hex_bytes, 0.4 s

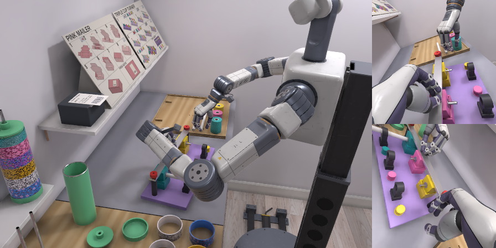R 92 748 1265, 0 100 -2, -92 0 -39, 23, tips 15 28 125, 24 66 125, 6 66 125, -10 40 66, -21 39 59. L -48 737 1073, 34 93 17, -1 18 -98, 3, tips 15 -38 124, 24 -56 126, 6 -57 125, -10 -41 66, -21 -39 59. Base. Camera 861, 1 50 87, 100 -1 0

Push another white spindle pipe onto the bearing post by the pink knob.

2C65AD8747E8800BB5C11800800800800800800800800800800800800800800800800800800800800800BF9800800800800800800800800800800800800800800800800800800
